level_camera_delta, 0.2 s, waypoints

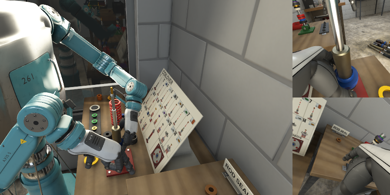R -95 409 328, 2 99 14, 99 0 -16, 72, tips 15 -12 123, 16 105 124, 6 44 74. L -106 524 536, -49 85 -19, -39 -1 92, 45, tips 15 -6 124, 15 -87 126, 6 -44 71. Base. Camera 1329, 0 51 86, 100 0 0

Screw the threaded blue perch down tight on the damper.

R500500500500500500499t500500500i500500500m500500500 L497499500499454500501t500500500i500500500m500500503 B500500500
